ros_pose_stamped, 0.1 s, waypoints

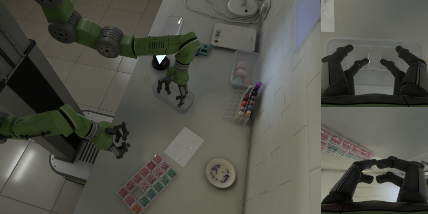R 392 -130 101, 55 15 -82, -27 96 0, 0, tips 0 -1 147, 18 11 108, -18 11 108, -18 -11 108. L 490 150 42, -15 -37 -92, -92 39 0, 99, tips 18 57 147, 18 -57 147, -18 -22 145, -18 23 145. Camera 613 -378 904, -16 47 -87, 96 27 -3
right_pose: {position: {x: 0.3920, y: -0.1303, z: 0.1013}, orientation: {x: -0.130, y: 0.945, z: 0.039, w: 0.299}}
right_gripper: {position: 0.0000}
right_thumb: {thumb_x: 0.0001, thumb_y: -0.0006, thumb_z: 0.1473}
right_index: {index_x: 0.0184, index_y: 0.0115, index_z: 0.1085}
right_middle: {middle_x: -0.0184, middle_y: 0.0110, middle_z: 0.1084}
right_ring: {ring_x: -0.0184, ring_y: -0.0110, ring_z: 0.1084}
left_pose: {position: {x: 0.4899, y: 0.1501, z: 0.0424}, orientation: {x: 0.542, y: -0.815, z: 0.115, w: 0.170}}
left_gripper: {position: 0.0987}
left_thumb: {thumb_x: 0.0184, thumb_y: 0.0573, thumb_z: 0.1468}
left_index: {index_x: 0.0184, index_y: -0.0574, index_z: 0.1465}
left_middle: {middle_x: -0.0184, middle_y: -0.0223, middle_z: 0.1454}
left_ring: {ring_x: -0.0184, ring_y: 0.0226, ring_z: 0.1454}

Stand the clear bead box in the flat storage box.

right_pose: {position: {x: 0.3922, y: -0.1314, z: 0.1013}, orientation: {x: -0.132, y: 0.944, z: 0.038, w: 0.299}}
right_thumb: {thumb_x: 0.0004, thumb_y: 0.0003, thumb_z: 0.1464}
right_index: {index_x: 0.0184, index_y: 0.0118, index_z: 0.1085}
right_middle: {middle_x: -0.0184, middle_y: 0.0116, middle_z: 0.1090}
right_ring: {ring_x: -0.0184, ring_y: -0.0116, ring_z: 0.1090}
left_pose: {position: {x: 0.4903, y: 0.1505, z: 0.0371}, orientation: {x: 0.537, y: -0.818, z: 0.118, w: 0.171}}
left_gripper: {position: 0.0986}
left_thumb: {thumb_x: 0.0184, thumb_y: 0.0565, thumb_z: 0.1465}
left_index: {index_x: 0.0184, index_y: -0.0574, index_z: 0.1467}
left_middle: {middle_x: -0.0184, middle_y: -0.0076, middle_z: 0.1406}
left_ring: {ring_x: -0.0184, ring_y: 0.0077, ring_z: 0.1406}
